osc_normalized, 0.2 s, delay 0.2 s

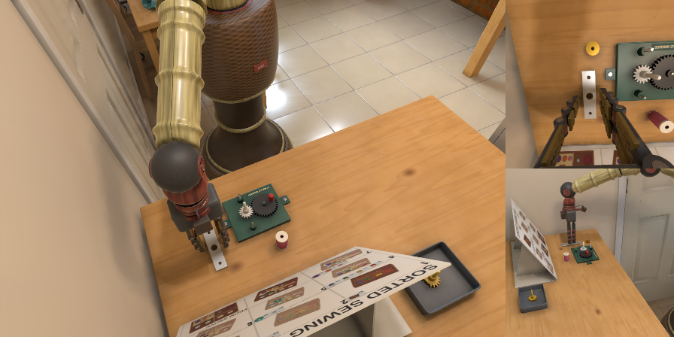R 678 -532 44, 0 1 -100, 27 96 1, 39. Camera 1016 -604 714, -52 32 -79, 62 78 -9

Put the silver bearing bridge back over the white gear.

[0.000, -0.002, -0.033, 0.000, 0.000, 0.000, 0.41]
